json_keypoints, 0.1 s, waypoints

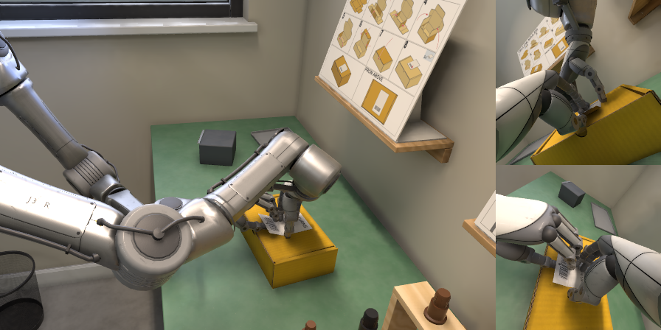R 732 -71 892, -9 -2 -100, 22 97 -4, 44, tips 14 20 134, 25 82 135, 7 80 134, -11 82 131. L 694 -55 895, 74 11 -67, -66 -12 -74, 14, tips 16 -36 133, 24 -66 135, 6 -67 135, -11 -68 131. Base. Camera 455 -781 1495, 21 84 -51, 97 -23 3
{"right": {"points": [743.2, -68.2, 1011.1, 724.9, -102.2, 893.1, 739.1, -39.8, 890.3], "thumb": [13.6, 20.4, 133.9], "index": [25.3, 81.8, 135.4], "middle": [6.7, 79.6, 134.5], "ring": [-11.0, 81.5, 131.4]}, "left": {"points": [605.6, -67.8, 975.3, 682.5, -56.9, 882.3, 705.0, -52.8, 907.7], "thumb": [16.3, -36.1, 132.7], "index": [24.4, -66.4, 135.4], "middle": [6.3, -66.6, 135.4], "ring": [-11.4, -67.6, 131.3]}, "base": [0.0, 0.0, 0.000]}

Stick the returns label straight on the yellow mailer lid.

{"right": {"points": [743.3, -67.6, 999.8, 721.3, -107.1, 883.3, 736.3, -39.6, 878.2], "thumb": [13.9, 19.7, 134.0], "index": [24.3, 81.8, 135.4], "middle": [7.7, 91.6, 139.5]}, "left": {"points": [605.0, -68.1, 974.4, 678.6, -57.0, 877.9, 707.2, -52.1, 910.0], "thumb": [14.3, -26.4, 134.8], "index": [24.4, -65.4, 135.2], "middle": [6.3, -65.9, 134.7], "ring": [-11.4, -67.4, 131.3]}, "base": [0.2, 0.2, -0.001]}
